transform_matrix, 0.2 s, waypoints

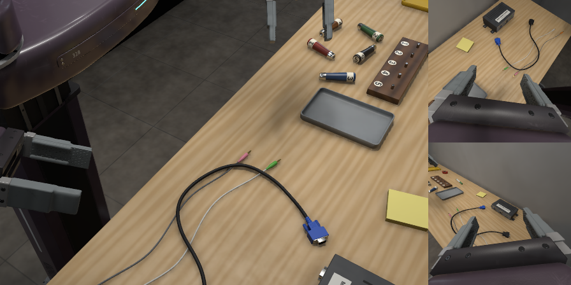R 270 -260 304, 84 45 -31, 54 -78 32, 94. L 383 243 256, 34 -59 -73, -90 -44 -6, 94. Camera 587 -505 733, -32 62 -71, 89 46 0
right matrix: 0.098 0.539 0.836 0.270 0.435 -0.779 0.452 -0.260 0.895 0.319 -0.311 0.304; gripper: 0.094
left matrix: 0.284 -0.897 0.340 0.383 -0.678 -0.438 -0.591 0.243 0.679 -0.063 -0.732 0.256; gripper: 0.094

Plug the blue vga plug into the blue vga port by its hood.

right matrix: 0.185 0.488 0.853 0.293 0.464 -0.809 0.361 -0.264 0.866 0.329 -0.376 0.284
left matrix: 0.336 -0.860 0.385 0.378 -0.654 -0.507 -0.562 0.270 0.678 -0.062 -0.732 0.256
